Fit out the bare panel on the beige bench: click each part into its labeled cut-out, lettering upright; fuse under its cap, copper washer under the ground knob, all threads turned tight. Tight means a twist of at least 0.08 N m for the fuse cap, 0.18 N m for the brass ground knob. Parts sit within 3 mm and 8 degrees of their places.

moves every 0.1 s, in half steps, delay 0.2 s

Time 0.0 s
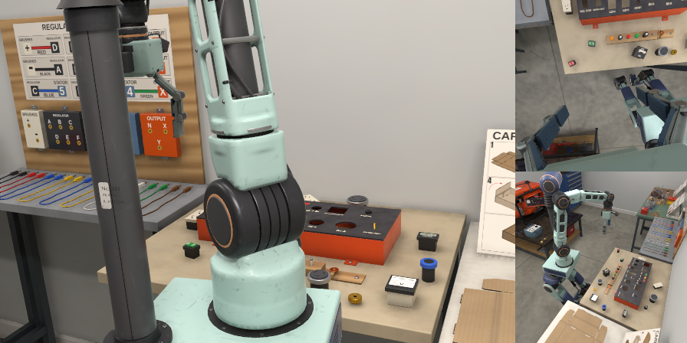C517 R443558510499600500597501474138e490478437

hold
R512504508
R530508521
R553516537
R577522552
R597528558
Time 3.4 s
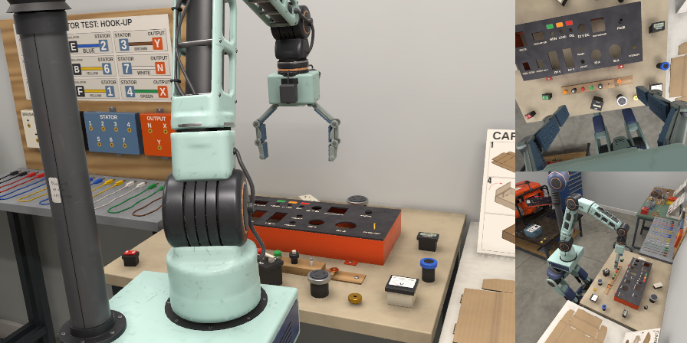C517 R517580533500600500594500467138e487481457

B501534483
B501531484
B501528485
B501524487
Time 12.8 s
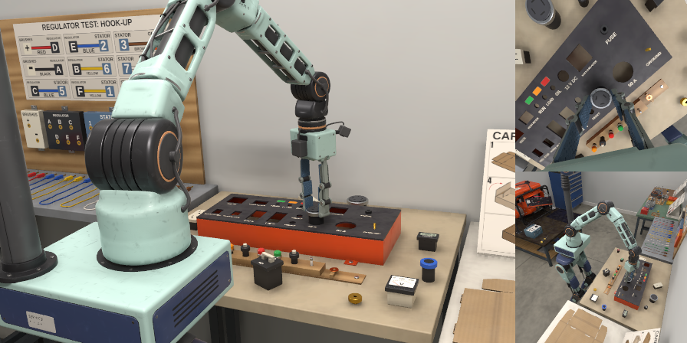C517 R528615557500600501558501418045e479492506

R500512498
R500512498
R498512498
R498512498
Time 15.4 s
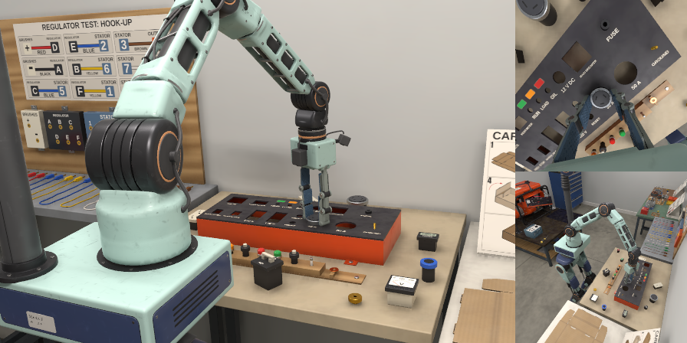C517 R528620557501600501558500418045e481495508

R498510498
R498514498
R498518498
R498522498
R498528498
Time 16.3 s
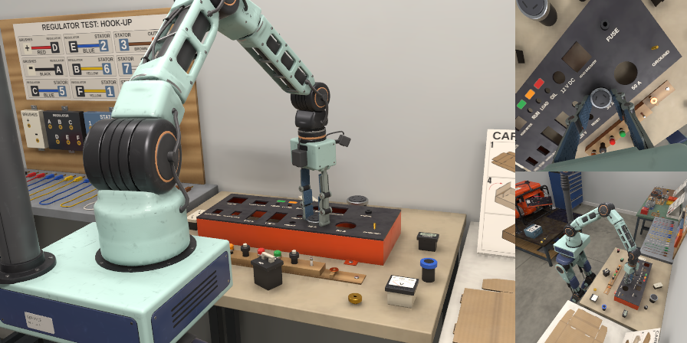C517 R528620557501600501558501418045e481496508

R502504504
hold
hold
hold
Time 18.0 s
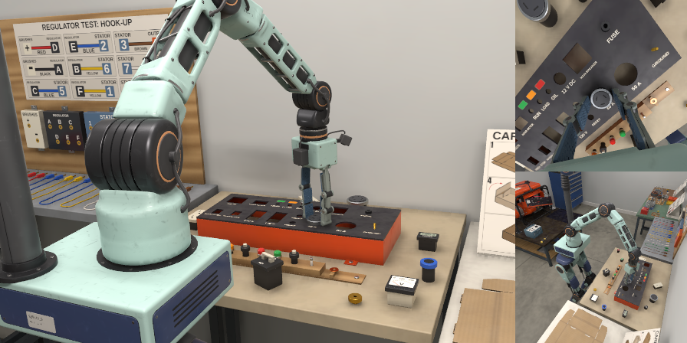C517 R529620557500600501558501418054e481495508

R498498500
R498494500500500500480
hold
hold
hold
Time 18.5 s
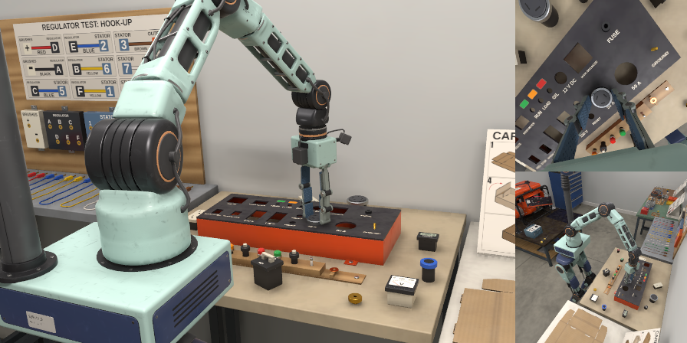C517 R529619557500600501558501418046e481495508

R500500500
hold
hold
hold
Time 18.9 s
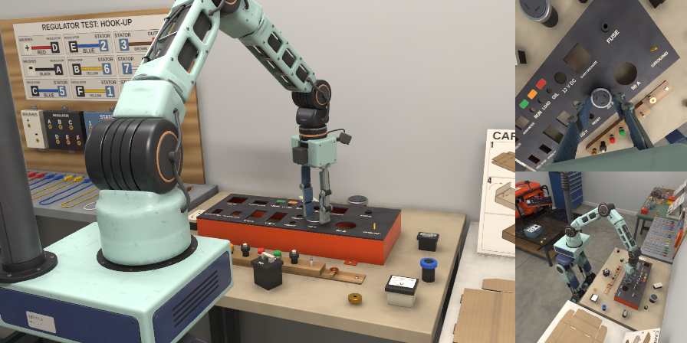C517 R529619557500600501558501418045e481495508

R500502500
R500508500
R500512500
R500516500
R500522500
R500526500
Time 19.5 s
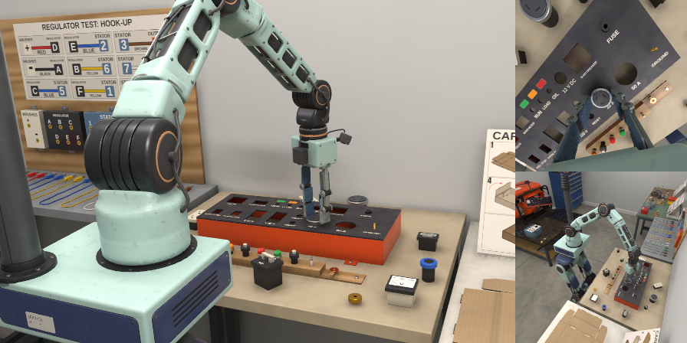C517 R529619557500600502558501418045e481495508

R500530500
R498536500
R498540500
R498544502
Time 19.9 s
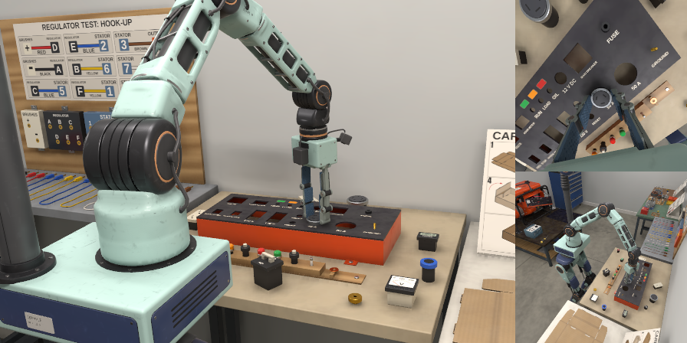C517 R529619557500600502558501418045e482495508

R498548502
R500506504498500500500
hold
R500506502
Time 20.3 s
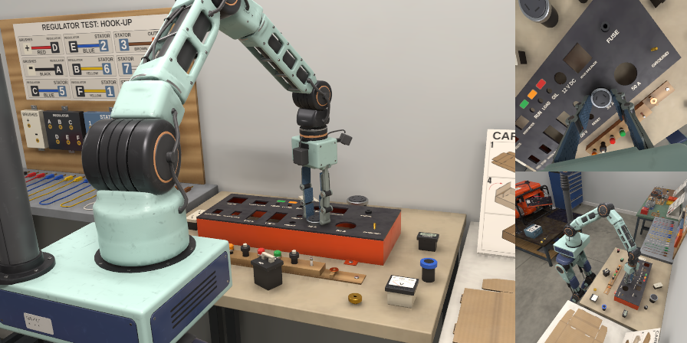C517 R529619557500600502558502418045e482496508

hold
hold
hold
R498502502
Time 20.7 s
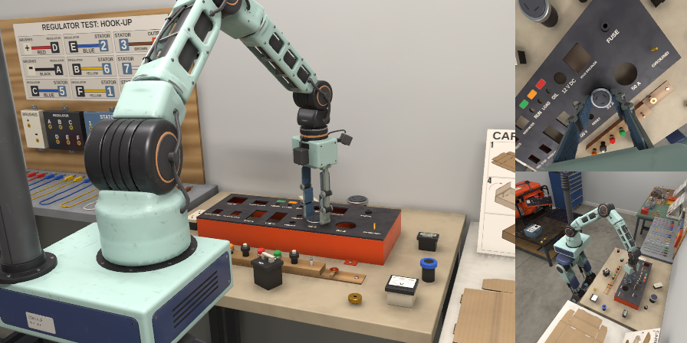C517 R529619557499600502558502418045e482495507

R498498502
hold
hold
R498498502498500498510
R498498502498500498509
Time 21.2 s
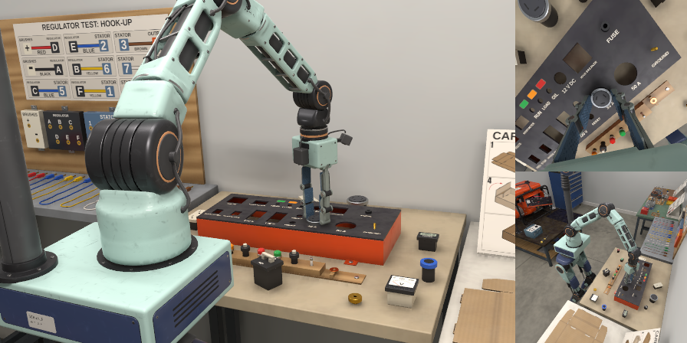C517 R529619557499600501558502418045e482495507

R500500500
hold
hold
R500502500
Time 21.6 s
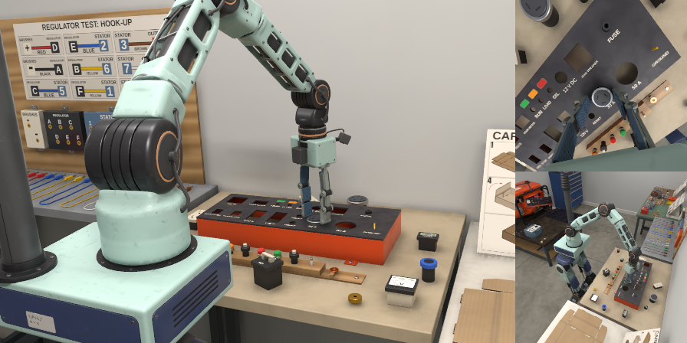C517 R528619558500600501558501418054e481495508

R500500500
R500494500
R502482494500498500500
R508468484500496500500
R523466458500492500516
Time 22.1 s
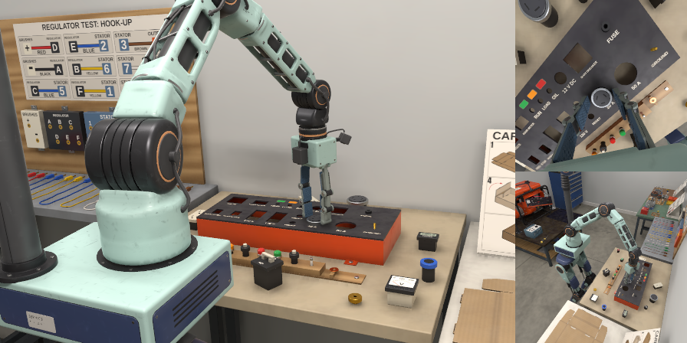C517 R529619557500600501558500418054e481495508

R540478427500486500500
R550494405500480502500
R552506397500478502500
R554512395498476500500
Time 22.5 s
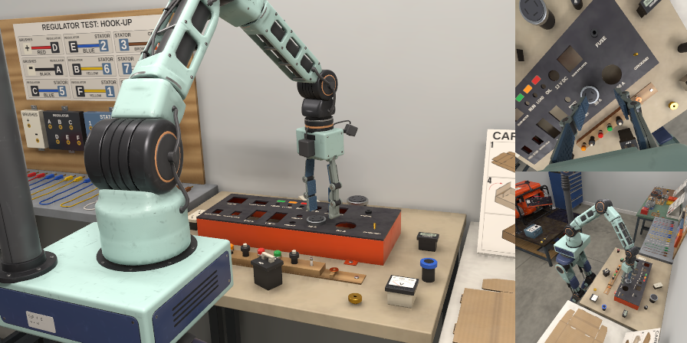C517 R532613551501600501562500421061e483489501

R554512395498476500500
R554514395500478500500
R554514393500478500500
R554514393498476500500
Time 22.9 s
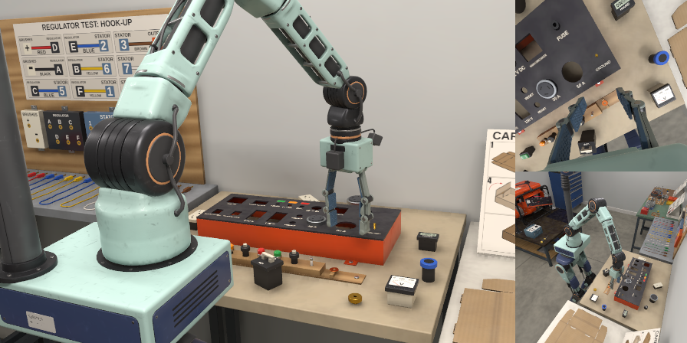C517 R545615526500600501576500435070e492484491

R554512395498478500500
R550514403498480500500
R540512419500482500500
R529512441500486500500
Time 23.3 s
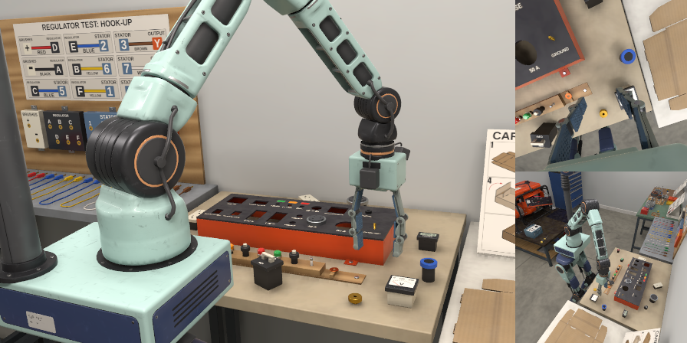C517 R556618503500600501586500448070e502483480

R517512466
R508512486498498500500
R504510496
R502508498
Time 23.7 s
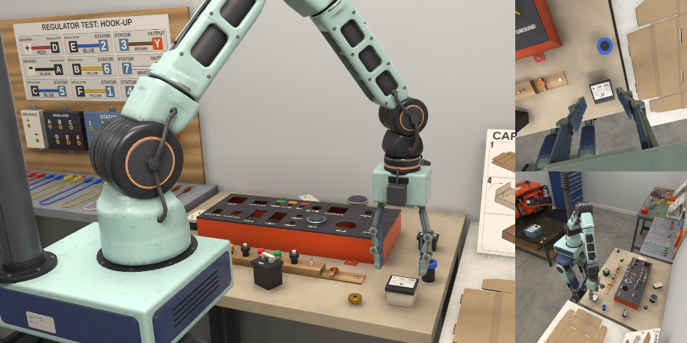C517 R563620490500600501590501457070e509483473

hold
hold
hold
R500514504
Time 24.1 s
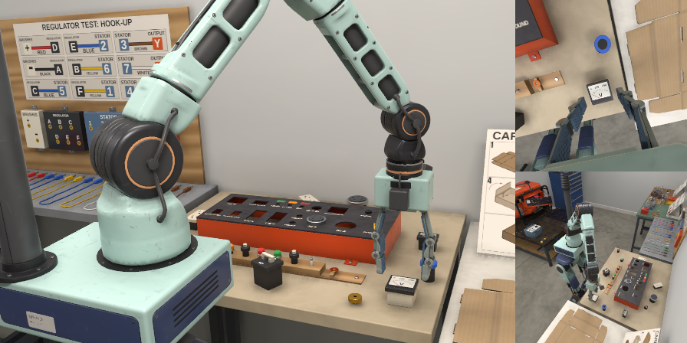C517 R563622488500600500590500457070e510485474

R500530506500498500500
R500530504
R500522502
R500512500
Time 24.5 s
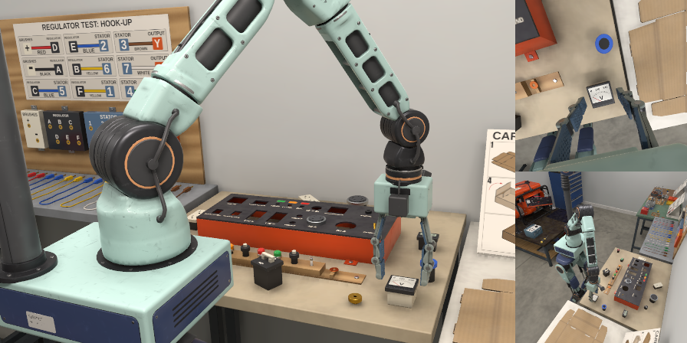C517 R563626489500600500591500458070e512486475

R500508500500500500471
R500504500
hold
hold
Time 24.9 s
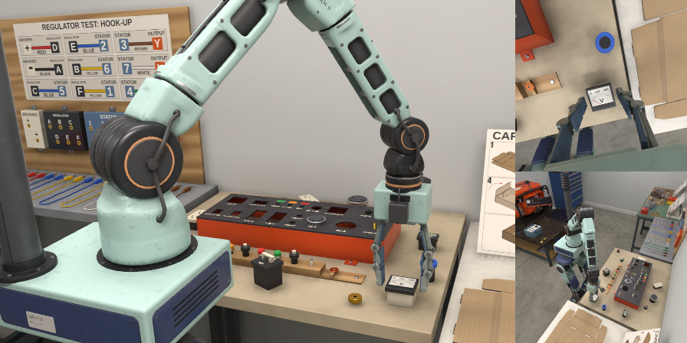C517 R563629489500600500591500458065e513488475

hold
hold
R500496500
R498476502e482484502
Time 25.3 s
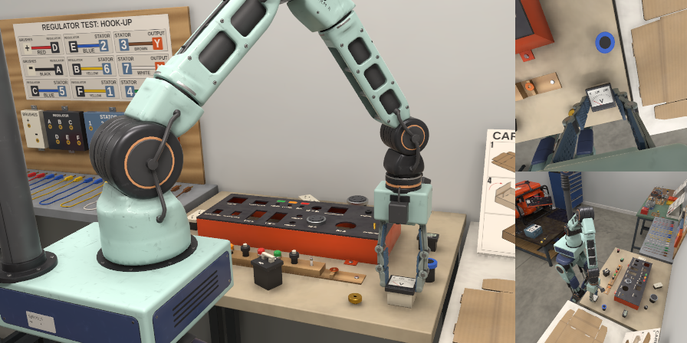C517 R563629489500600500591500458053e513488475

R494450510e466470499
R477426532e448458501
R459420553500500500500
R442434579
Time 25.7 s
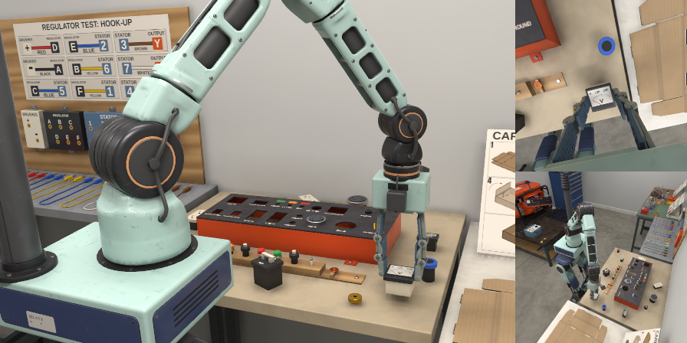C517 R562621491500600500591500458053e510485475

R432458593
R428480598
R424490602
R426496600
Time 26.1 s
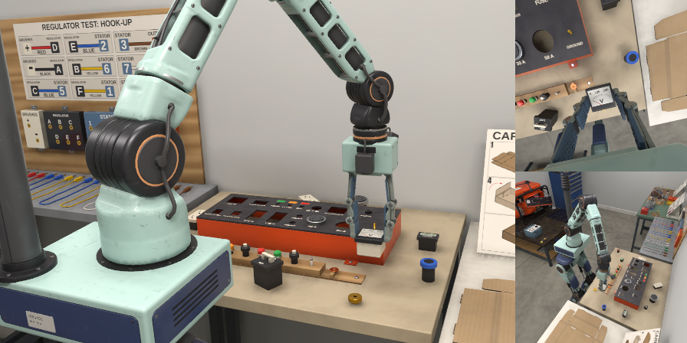C517 R549609508500600500591500458053e496478478

R426496600
R426496598
R424494600
R424496600
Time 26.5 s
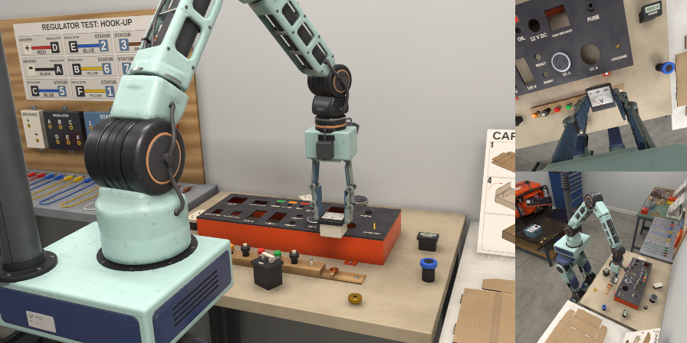C517 R535608528500600500591500458053e487478487

R424496602
R424496600
R424494602
R424496600
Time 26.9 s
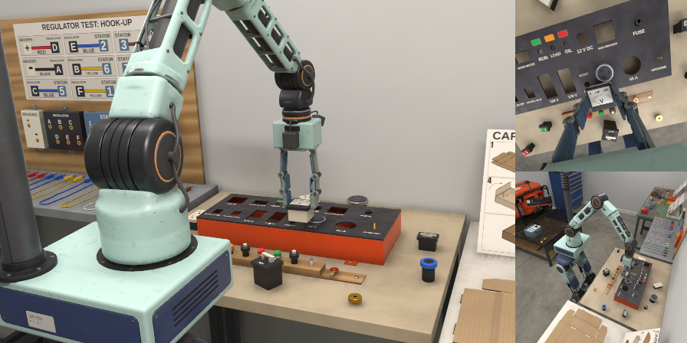C517 R517607552500600500591500458053e479482496

R424496600
R426496598e459542545
R426496600e459550547
R424496600e467556545
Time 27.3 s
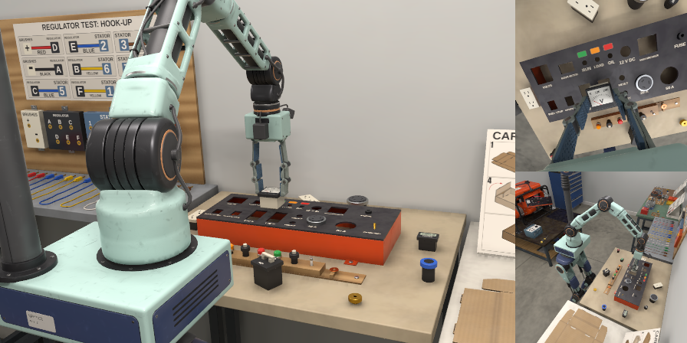C517 R501606574499600500591500458053e472489506

R426496596
R434500587
R444508573
R465516547
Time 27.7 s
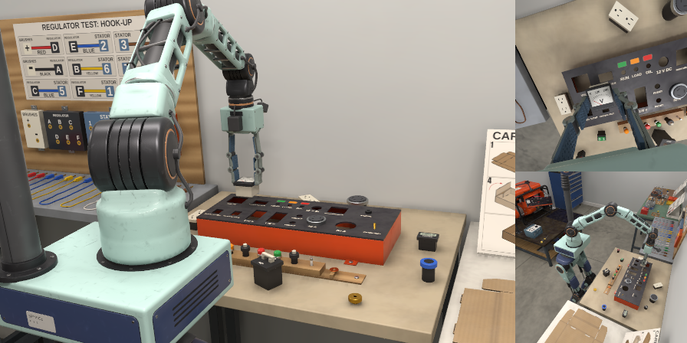C517 R485605596499600499591500458053e464502516

R483520524
R498516508502500500500
R500510502
hold
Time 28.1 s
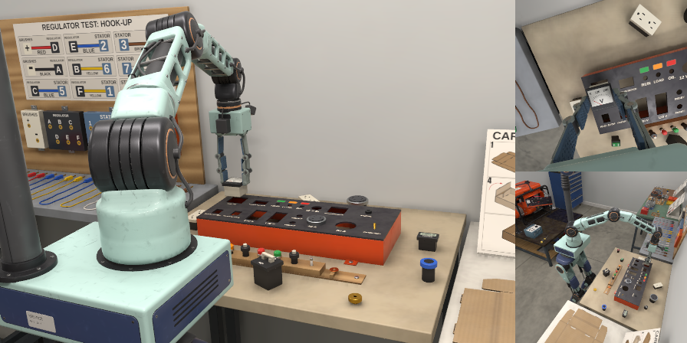C517 R479608605499600500591501458053e462514523

hold
hold
R502500500
R502504500
R504508498
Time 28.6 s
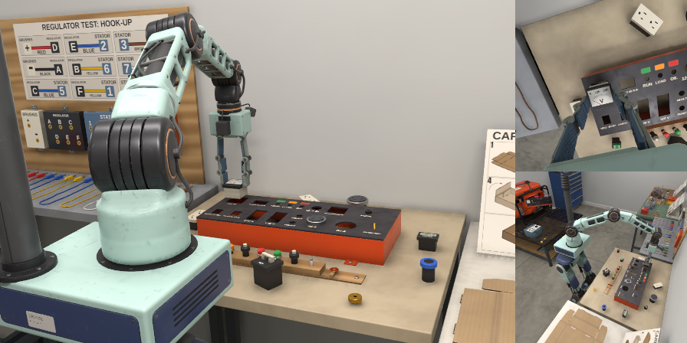C517 R478610605499600500591501458053e462514523

R504510498
R502510500
R500512500
R500512500
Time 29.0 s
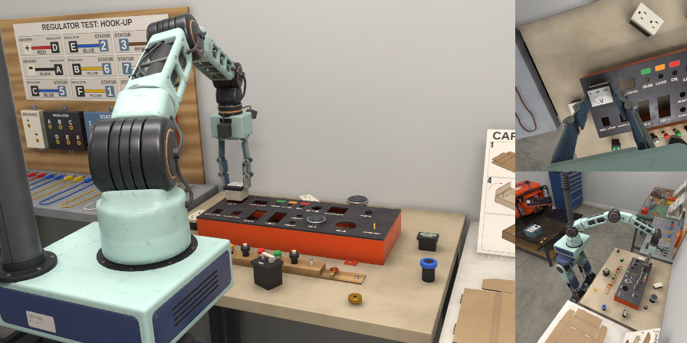C517 R479611605499600500591501458053e462514523

R500510498
R500510498
R500510500
R500512500
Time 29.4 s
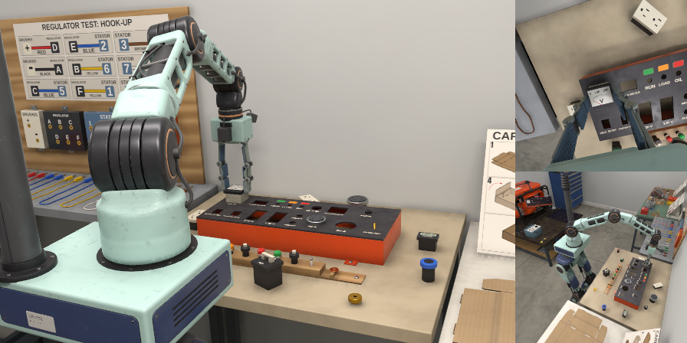C517 R479614605499600501591501458053e462516523

R500512500
R500510498
R500510500
R500510500
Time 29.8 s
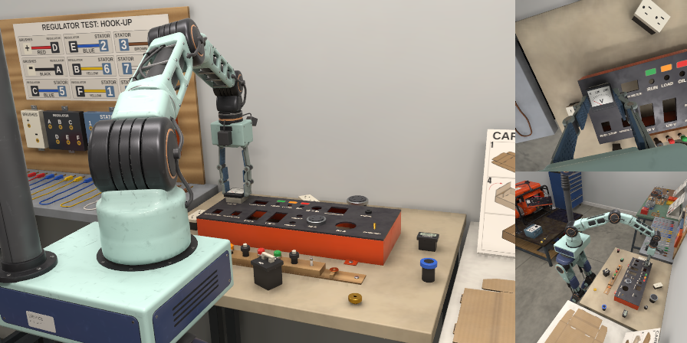C517 R479617605499600500591501458053e462517524

R500512500
R500512498
R500510498
R500510500
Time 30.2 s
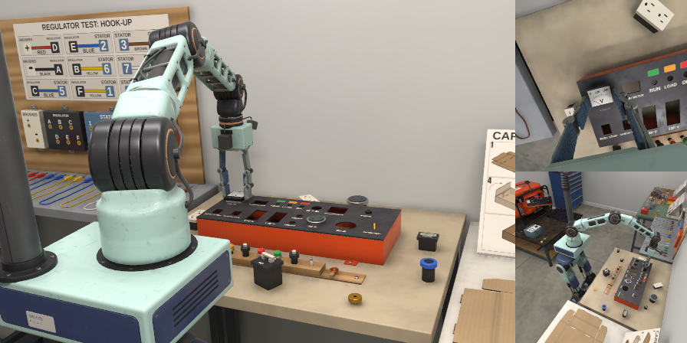C517 R479619605499600500591501458053e463518524

R500512500
R500516500
R500520498
R500524498
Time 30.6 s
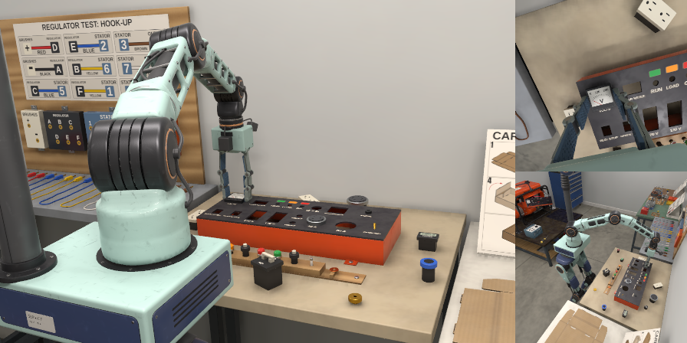C517 R479620605499600501591501458053e463519525

R500530498
R500534498
R500538498
R500542498
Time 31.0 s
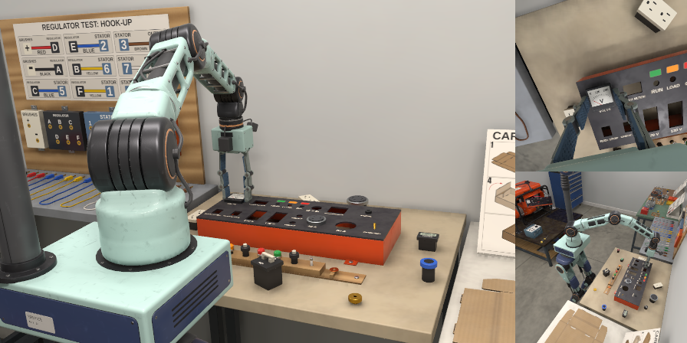C517 R479620605499600501591501458053e463519525

R500504502
hold
R500504500
hold
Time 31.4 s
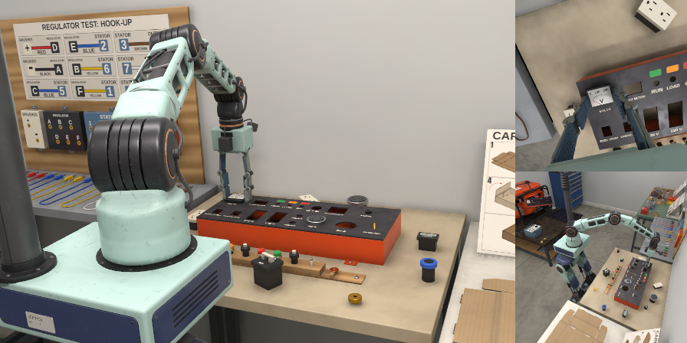C517 R479620605499600501591501458053e463519525

hold
hold
R500498498
R500494498
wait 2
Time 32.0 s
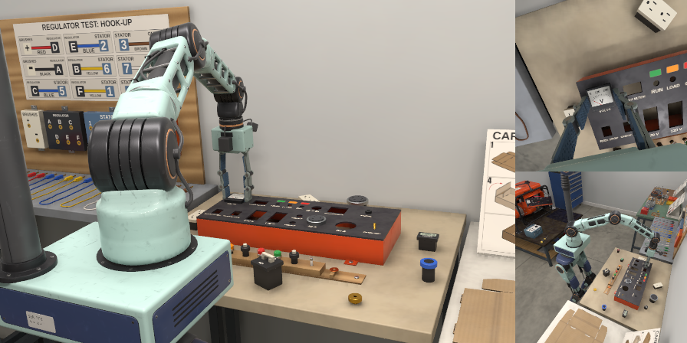C517 R479620605499600501591501458053e463519525

R500498498500500500500
hold
hold
hold
R500498500
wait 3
R500498500500500500510
R500498498500500500508
R500496498
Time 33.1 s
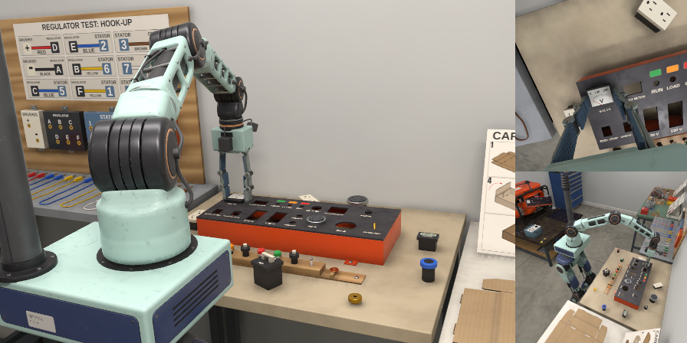C517 R479620605499600501591501458053e463519524

hold
hold
R500502500
hold
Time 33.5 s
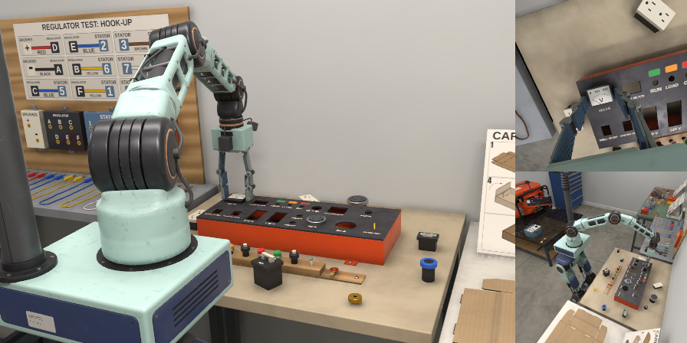C517 R479620605499600501591501458061e463518524

R500496500
R498486500
R496470496
R486462486500500498489
R461470461500496498500
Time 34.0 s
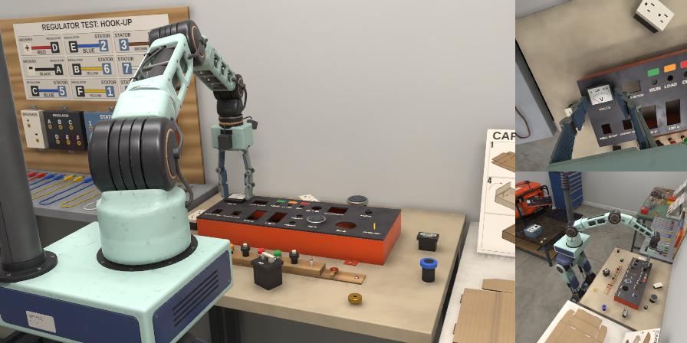C517 R479618604499600501591501458061e463517524

R435486437500490500500
R422502422498488500500
R420510418498488500500
R418512418498488500500
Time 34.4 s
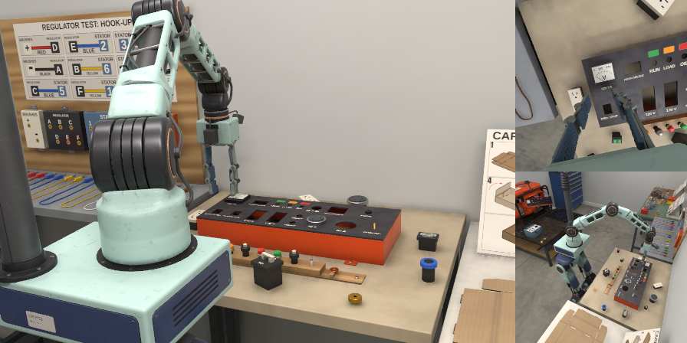C517 R469613594500600501593501463050e457505518

R418512416498488500500
R418512416498488500500
R418514418498488502500
R418512418498488502500
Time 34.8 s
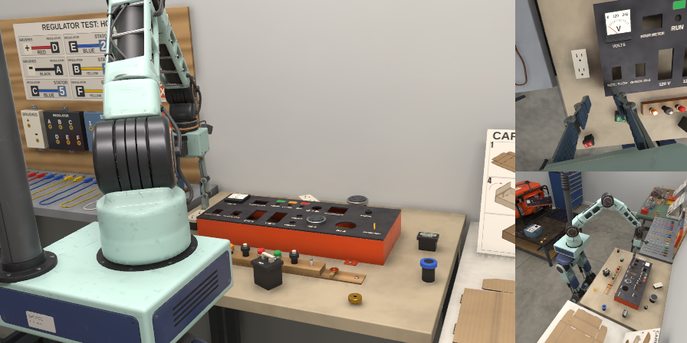C517 R451616577500600501596500471050e448492509

R418512418500490500500
R416512418500490500500
R420512420498488500500
R433512433498490500500
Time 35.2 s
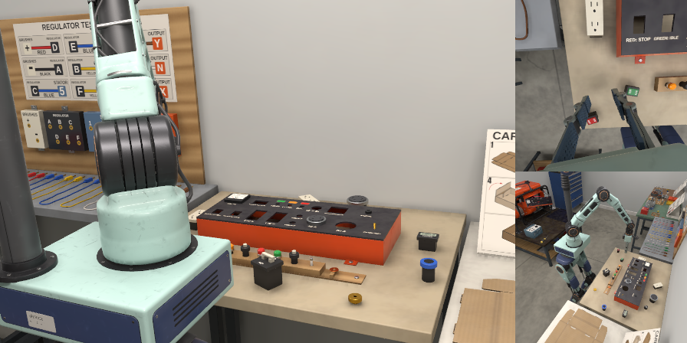C517 R433618559500600501598501479050e440485500

R449512449498492500500
R469512469
R484512484
R494512494
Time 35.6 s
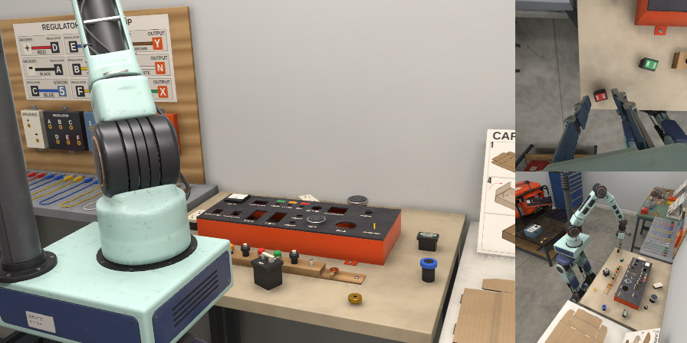C517 R419621546500600501599500486050e433481494

R498508500
R500504500
hold
hold
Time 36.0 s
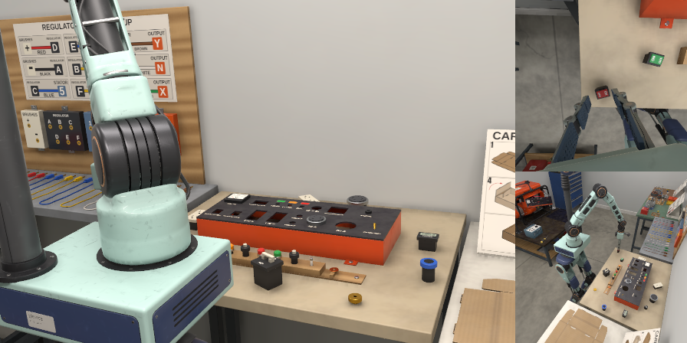C517 R418623544500600500599500486050e431482495

R502504500500498500500
R504518500
R506532500
R504532500
R500524500
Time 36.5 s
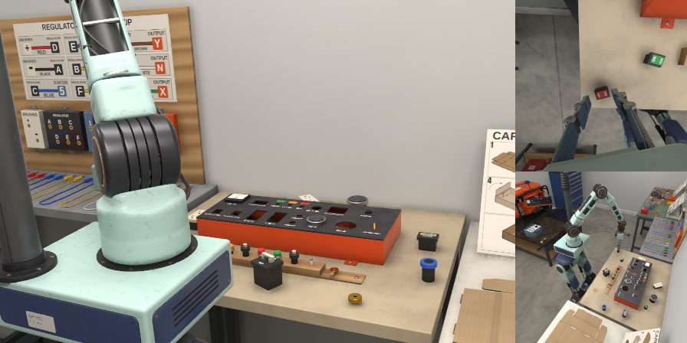C517 R418625544500600500599500487050e431483496

R500516500
R500510500500500500471
hold
hold
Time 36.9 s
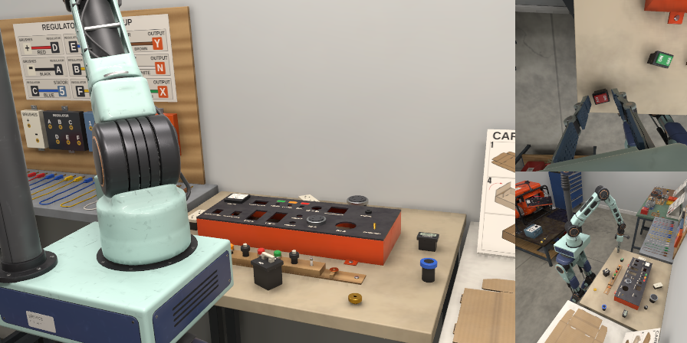C517 R419630544500600500599500487050e430486499

hold
hold
hold
hold
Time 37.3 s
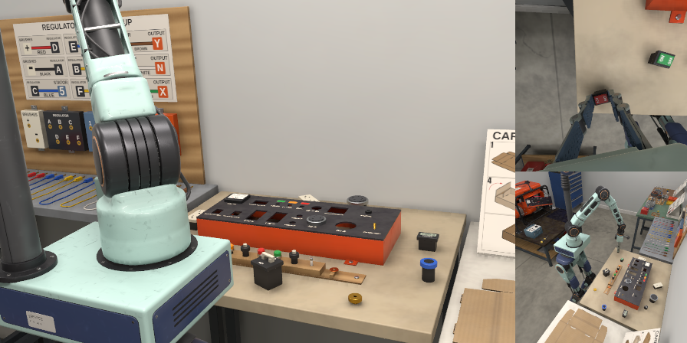C517 R419631544500600500599500487033e430487499

hold
R500496502
R504476504500496500500
R514454512500490500500
